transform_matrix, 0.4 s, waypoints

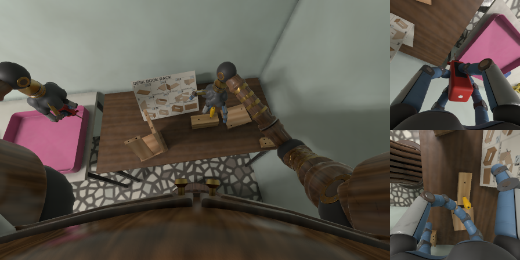R 597 -60 291, -2 20 -98, 84 -53 -12, 1, tips 0 -9 162, 115 0 177, -1 11 162, -115 0 177. L 504 623 419, 19 17 -97, -98 8 -18, 31, tips 0 25 176, 15 -12 173, -21 -25 176, -34 13 179. Base. Camera 97 5 1079, 42 1 -91, 2 -100 0
right matrix: 0.544 0.839 -0.016 0.597 0.825 -0.530 0.197 -0.060 0.157 -0.120 -0.980 0.291; gripper: 0.001; thumb: 0.000 -0.009 0.162; index: 0.115 0.000 0.177; middle: -0.001 0.011 0.162; ring: -0.115 0.000 0.177
left matrix: -0.047 -0.980 0.194 0.504 -0.982 0.080 0.170 0.623 -0.182 -0.182 -0.966 0.419; gripper: 0.031; thumb: 0.000 0.025 0.176; index: 0.015 -0.012 0.173; middle: -0.021 -0.025 0.176; ring: -0.034 0.013 0.179
base: 0.000 0.000 0.000

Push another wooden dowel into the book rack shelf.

right matrix: 0.486 0.873 -0.020 0.562 0.865 -0.478 0.155 0.055 0.126 -0.093 -0.988 0.321; gripper: 0.000; thumb: 0.000 0.011 0.143; middle: 0.000 -0.018 0.134
left matrix: -0.047 -0.980 0.194 0.504 -0.982 0.081 0.171 0.623 -0.183 -0.183 -0.966 0.420; gripper: 0.016; thumb: 0.005 -0.004 0.156; index: -0.011 -0.003 0.154; middle: -0.010 0.015 0.150; ring: 0.021 0.006 0.135
